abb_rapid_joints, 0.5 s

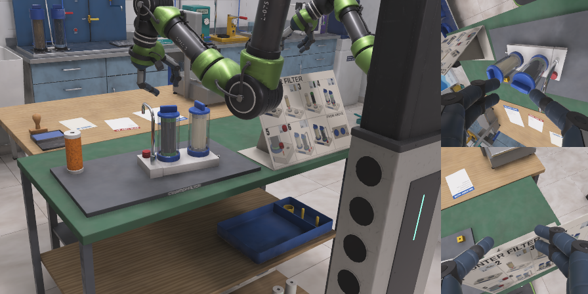R joints 12 -4 136 37 -93 97, 512 -247 367, 55 -16 -82, -28 -96 0, 55, tips 0 -37 145, 12 35 146, -12 35 146. L joints 19 1 124 -2 -106 -115, 468 272 297, 17 -53 -83, 25 84 -49, 40, tips 0 29 146, 12 -28 147, -12 -28 146. Torso joints 835. Base. Camera -613 861 605, 75 -55 -37, -58 -82 4
T_ROB_R: MoveAbsJ [11.5,-3.8,135.7,37.4,-92.9,97.1], vmax, fine, tool0;
T_ROB_R: g_MoveTo 54.9;
T_ROB_R: Set_thumb [0.0,-36.8,145.0];
T_ROB_R: Set_index [11.5,35.4,146.5];
T_ROB_R: Set_middle [-11.5,34.9,146.3];
T_ROB_L: MoveAbsJ [18.5,1.3,123.6,-1.8,-106.4,-115.2], vmax, fine, tool0;
T_ROB_L: g_MoveTo 39.9;
T_ROB_L: Set_thumb [0.0,29.1,145.7];
T_ROB_L: Set_index [11.5,-27.9,146.7];
T_ROB_L: Set_middle [-11.5,-27.9,146.3];
Set_torso [834.6];
Set_base [0.0,0.0,0.0];

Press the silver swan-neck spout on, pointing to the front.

Stop;
